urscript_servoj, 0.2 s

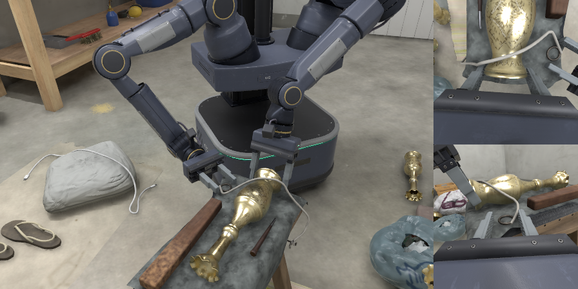R joints 81 88 15 99 88 68 -25, 403 -313 318, 96 27 -3, 27 -96 0, 46. L joints -19 89 31 74 95 -39 42, 461 -213 344, 21 -26 -94, -78 -62 0, 76. Torso joints 141. Camera 1092 -557 934, -79 26 -56, 34 94 -4
servoj([1.4102, 1.5298, 0.2623, 1.7239, 1.5380, 1.1837, -0.4398]) # right
rq_move(148) # right
servoj([-0.3333, 1.5554, 0.5427, 1.2960, 1.6501, -0.6767, 0.7394]) # left
rq_move(79) # left
set_torso([0.141])

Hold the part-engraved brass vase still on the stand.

servoj([1.4092, 1.5314, 0.2619, 1.7203, 1.5397, 1.1806, -0.4454]) # right
rq_move(162) # right
servoj([-0.3345, 1.5552, 0.5419, 1.2956, 1.6488, -0.6766, 0.7413]) # left
rq_move(102) # left
